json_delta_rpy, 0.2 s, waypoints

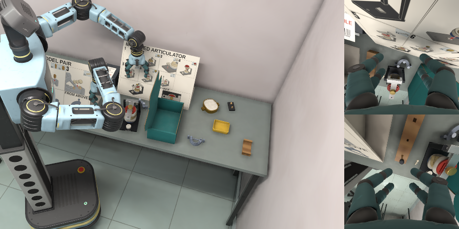R 324 50 975, -1 -5 -100, 98 -18 0, 36, tips 18 -26 131, 19 26 131, -19 25 131, -19 -25 131. L 535 193 991, 1 -1 -100, 98 -20 1, 72, tips 19 44 131, 19 -45 131, -19 -45 131, -19 44 131. Base. Camera 264 -1050 2193, 24 59 -77, 96 -28 8

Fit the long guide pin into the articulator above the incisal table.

{"right": {"position": {"x": 0.3, "y": -0.2, "z": -4.5}, "rotation": {"roll": 0.0, "pitch": 0.1, "yaw": -0.1}, "grip": 0.27, "thumb": {"thumb_x": 0.0, "thumb_y": 5.0, "thumb_z": 0.0}, "index": {"index_x": 0.0, "index_y": -5.0, "index_z": 0.0}, "middle": {"middle_x": 0.0, "middle_y": -4.0, "middle_z": 0.0}, "ring": {"ring_x": 0.0, "ring_y": 4.0, "ring_z": 0.0}}, "left": {"position": {"x": -0.1, "y": 0.1, "z": 0.1}, "rotation": {"roll": 0.1, "pitch": 0.0, "yaw": 0.0}, "grip": 0.64, "thumb": {"thumb_x": 0.0, "thumb_y": -0.2, "thumb_z": 0.0}, "index": {"index_x": 0.0, "index_y": 0.4, "index_z": 0.0}, "middle": {"middle_x": 0.0, "middle_y": 0.4, "middle_z": 0.0}, "ring": {"ring_x": 0.0, "ring_y": -0.4, "ring_z": 0.0}}, "base": {"forward": 0.1, "left": -0.2, "turn_left": 0.0}}
